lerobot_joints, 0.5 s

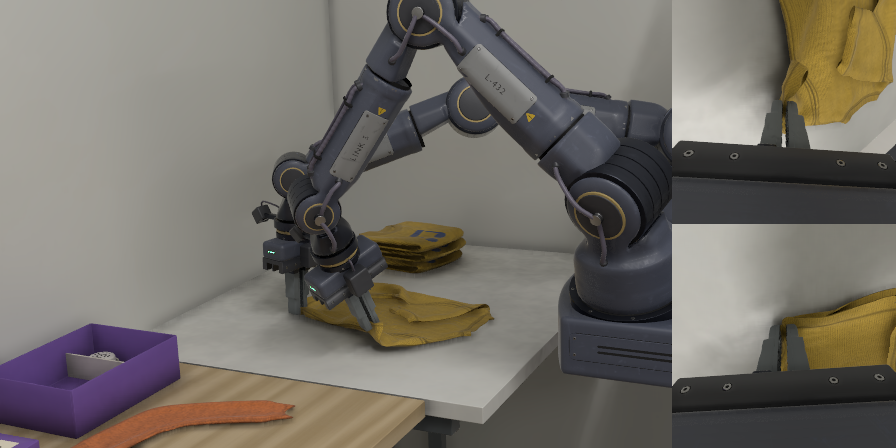R joints -24 87 -4 30 -17 70 43, 638 65 795, 4 -1 -100, -23 -97 0, 6. L joints -11 46 -29 100 34 50 -67, 449 173 826, -10 -44 -89, -50 -75 43, 4. Torso joints 500. Base. Camera -307 1589 1362, 48 -85 -23, -87 -48 -5
{"right_j1.pos": -24.1, "right_j2.pos": 86.9, "right_j3.pos": -4.3, "right_j4.pos": 29.7, "right_j5.pos": -16.5, "right_j6.pos": 70.3, "right_j7.pos": 42.8, "right_grip.pos": 5, "left_j1.pos": -10.9, "left_j2.pos": 46.3, "left_j3.pos": -29.2, "left_j4.pos": 100.3, "left_j5.pos": 34.4, "left_j6.pos": 50.4, "left_j7.pos": -67.4, "left_grip.pos": 3, "t1.pos": 499.5, "forward.pos": 0.0, "left.pos": 0.0, "turn_left.pos": 0.0}

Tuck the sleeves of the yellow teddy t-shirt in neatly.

{"right_j1.pos": -23.8, "right_j2.pos": 86.1, "right_j3.pos": -4.4, "right_j4.pos": 31.9, "right_j5.pos": -16.6, "right_j6.pos": 69.1, "right_j7.pos": 42.8, "right_grip.pos": 3, "left_j1.pos": -10.9, "left_j2.pos": 46.3, "left_j3.pos": -29.3, "left_j4.pos": 100.3, "left_j5.pos": 34.4, "left_j6.pos": 50.4, "left_j7.pos": -67.4, "left_grip.pos": 5, "t1.pos": 499.2, "forward.pos": 0.0, "left.pos": 0.0, "turn_left.pos": 0.0}
